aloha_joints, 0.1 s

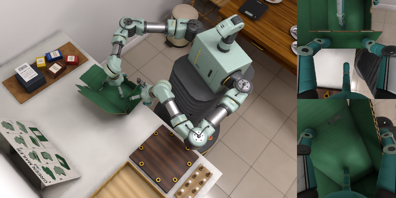R joints 87 36 -94 87 133 -117 -54, 506 -230 24, -19 -9 -98, -80 59 11, 142, tips 0 -82 147, 71 41 146, -71 41 147. L joints 85 21 -80 114 -129 86 -58, 459 -64 117, 20 -47 -86, -62 -74 26, 79, tips 0 47 147, 41 -25 147, -41 -24 147. Torso joints 258. Base. Camera 953 569 1489, -33 -38 -86, -86 50 11
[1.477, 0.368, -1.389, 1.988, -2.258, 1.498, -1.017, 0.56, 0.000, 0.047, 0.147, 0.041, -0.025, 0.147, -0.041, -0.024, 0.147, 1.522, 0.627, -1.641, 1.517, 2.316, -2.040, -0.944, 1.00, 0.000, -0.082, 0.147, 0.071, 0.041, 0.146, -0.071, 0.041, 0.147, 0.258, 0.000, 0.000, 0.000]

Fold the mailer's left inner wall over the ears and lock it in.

[1.439, 0.314, -1.408, 1.924, -2.305, 1.451, -1.009, 0.56, 0.000, 0.048, 0.147, 0.041, -0.024, 0.146, -0.041, -0.025, 0.147, 1.511, 0.604, -1.672, 1.491, 2.324, -2.061, -0.934, 0.94, 0.000, -0.079, 0.148, 0.071, 0.041, 0.147, -0.061, 0.035, 0.151, 0.257, 0.000, 0.000, 0.000]
